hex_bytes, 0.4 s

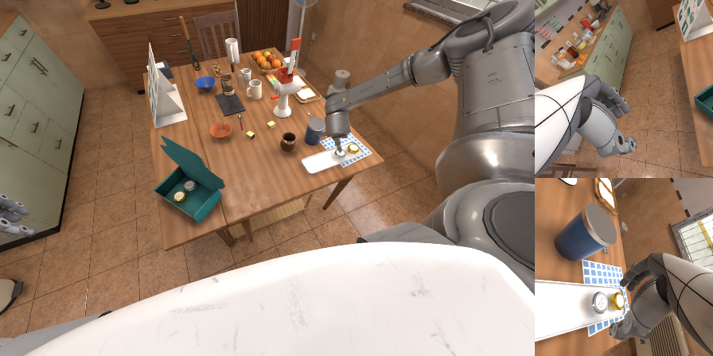R 333 611 568, 39 92 -5, 26 -6 96, 66, tips 12 10 134, 25 92 135, 7 93 135, -11 43 71. L -503 358 115, 1 100 0, 82 0 -58, 43, tips 14 -21 134, 25 -80 135, 7 -80 135, -11 -81 132. Base. Head -15 58. Camera 746, 0 85 52, 100 0 0

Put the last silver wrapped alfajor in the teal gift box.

7C085482B80B7F48155C98008008008008008008008008008008008007FF801800800800800953800800800800800800800800800800800800800800800800800
